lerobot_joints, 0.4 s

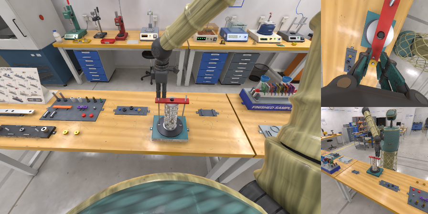R joints 150 19 21 119 -39 -45 147, 635 -163 342, 0 0 -100, -96 29 0, 23. Torso joints 712. Base. Head -15 46. Camera 128 -22 782, 67 -18 -72, -26 -97 0
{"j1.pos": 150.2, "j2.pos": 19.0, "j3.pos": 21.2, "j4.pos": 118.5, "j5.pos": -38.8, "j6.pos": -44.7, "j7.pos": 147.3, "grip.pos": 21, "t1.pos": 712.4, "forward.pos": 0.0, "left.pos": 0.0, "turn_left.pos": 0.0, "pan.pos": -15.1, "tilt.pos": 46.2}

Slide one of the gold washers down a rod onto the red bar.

{"j1.pos": 148.8, "j2.pos": 18.7, "j3.pos": 20.8, "j4.pos": 118.9, "j5.pos": -40.0, "j6.pos": -42.8, "j7.pos": 148.1, "grip.pos": 18, "t1.pos": 712.2, "forward.pos": 0.1, "left.pos": 0.0, "turn_left.pos": 0.0, "pan.pos": -15.1, "tilt.pos": 46.2}
